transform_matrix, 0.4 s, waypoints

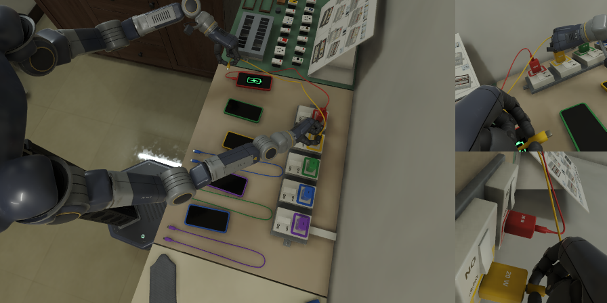R 809 -252 92, 74 -56 -38, 65 73 18, 0, tips 13 38 105, 18 57 108, 7 45 63, -10 43 55, -22 42 51. L 634 141 142, -4 -42 -91, -73 63 -26, 3, tips 20 -33 107, 19 -55 108, 7 -46 62, -10 -43 56, -22 -42 51. Base. Camera 373 -460 920, 12 34 -93, 90 -42 -4
right matrix: -0.178 0.654 0.735 0.809 0.380 0.735 -0.562 -0.252 -0.908 0.179 -0.379 0.092; gripper: 0.000; thumb: 0.013 0.038 0.105; index: 0.018 0.057 0.108; middle: 0.007 0.045 0.063; ring: -0.010 0.043 0.055; little: -0.022 0.042 0.051
left matrix: -0.683 -0.729 -0.043 0.634 -0.650 0.634 -0.418 0.141 0.332 -0.258 -0.907 0.142; gripper: 0.003; thumb: 0.020 -0.033 0.107; index: 0.019 -0.055 0.108; middle: 0.007 -0.046 0.062; ring: -0.010 -0.043 0.056; little: -0.022 -0.042 0.051
base: 0.000 0.000 0.000

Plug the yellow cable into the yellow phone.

right matrix: -0.185 0.649 0.738 0.807 0.379 0.740 -0.556 -0.253 -0.907 0.177 -0.383 0.093; gripper: 0.005; thumb: 0.012 0.033 0.105; index: 0.018 0.062 0.108; ring: -0.011 0.042 0.056
left matrix: -0.683 -0.729 -0.042 0.633 -0.651 0.634 -0.417 0.140 0.331 -0.257 -0.908 0.142; gripper: 0.000; thumb: 0.019 -0.045 0.100; index: 0.021 -0.044 0.101; little: -0.022 -0.042 0.050
